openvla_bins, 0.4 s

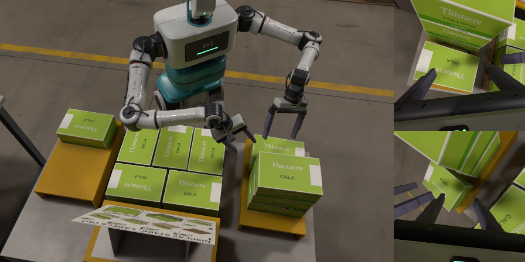R 194 56 1261, 52 45 72, -83 47 30, 77. L 346 19 1286, -16 85 50, -95 1 -32, 126. Base. Camera 2068, 1 -57 -82

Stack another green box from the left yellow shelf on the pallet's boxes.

162 119 146 135 157 174 153 171 144 129 112 160 172 252 128 128 128
